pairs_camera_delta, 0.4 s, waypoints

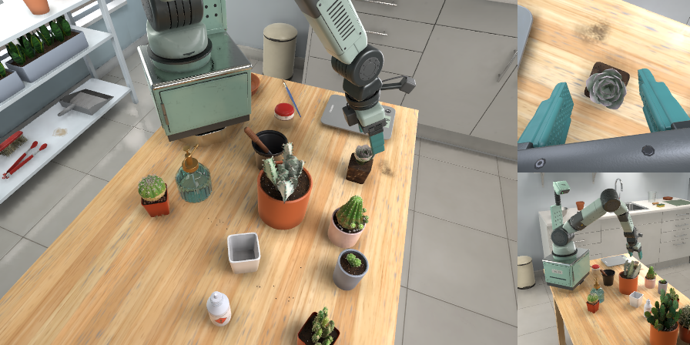R 271 -86 764, 38 56 74, 16 74 -65, 68. Camera 664, 1 -66 -75

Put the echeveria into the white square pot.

position x=+4 y=+9 z=+11 rotation rx=-0.1 ry=+0.1 rz=+0.0
